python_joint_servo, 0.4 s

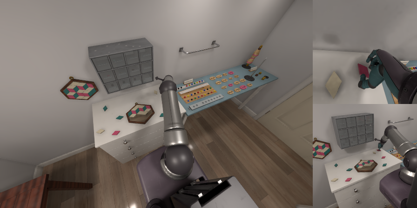R joints 21 80 -16 40 42 26 -16, 772 -294 20, 10 18 -98, 86 -51 0, 27, tips 16 18 106, 16 76 108, 6 44 74, -10 40 66, -21 39 60. Torso joints 766. Base. Camera 13 121 796, 57 -26 -78, -42 -91 0
arm.servo_j([0.363, 1.404, -0.272, 0.694, 0.733, 0.454, -0.287])
arm.gripper.move(0.027)
arm.move_thumb(0.016, 0.018, 0.106)
arm.move_index(0.016, 0.076, 0.108)
arm.move_middle(0.006, 0.044, 0.074)
arm.move_ring(-0.010, 0.040, 0.066)
arm.move_little(-0.021, 0.039, 0.060)
torso.move(0.766)
base.move(0.000, 0.000, 0.000)

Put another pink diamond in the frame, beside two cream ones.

arm.servo_j([0.407, 1.436, -0.206, 0.661, 0.738, 0.467, -0.394])
arm.gripper.move(0.024)
arm.move_thumb(0.016, 0.020, 0.106)
arm.move_index(0.016, 0.074, 0.107)
arm.move_ring(-0.010, 0.040, 0.065)
arm.move_little(-0.021, 0.040, 0.059)
